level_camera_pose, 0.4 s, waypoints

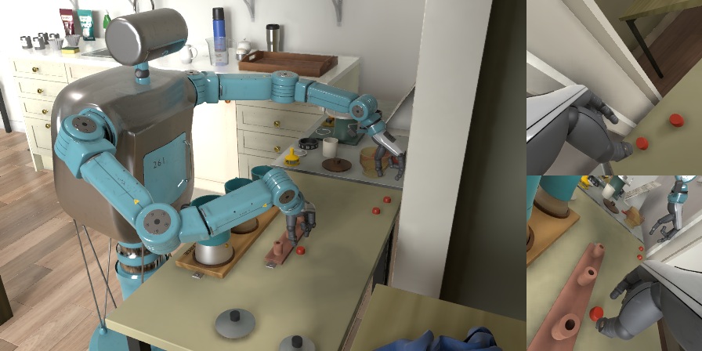R 84 692 1052, 0 100 0, 64 0 76, 22, tips 15 21 124, 16 73 125, 6 44 74. L 374 646 1320, -1 100 0, -85 -1 52, 22, tips 15 -21 125, 15 -72 125, 6 -44 74. Base. Camera 740, -1 44 90, 100 2 0
R521673513500600500564500576022t500500500i500500500m500500500 L594662580499600500415499552022t500500500i500500500m500500500 B500500500

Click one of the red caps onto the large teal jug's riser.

R521673513500600500565500576023m501500500 L594673580500600501410500543023m501500500
